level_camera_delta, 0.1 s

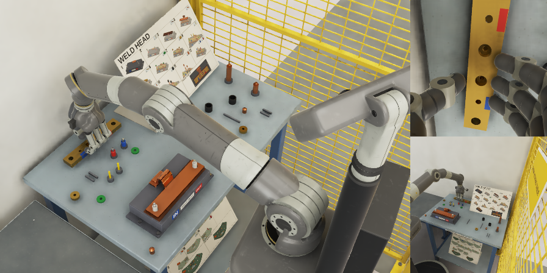R -388 1404 1215, -10 99 8, 81 13 -57, 32, tips 0 -29 176, 30 27 178, 0 26 178, -30 25 178. Camera 1446, 0 75 66, 100 0 0

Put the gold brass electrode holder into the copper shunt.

R506494500505499507496t500501500i500493498m500496499r500501501
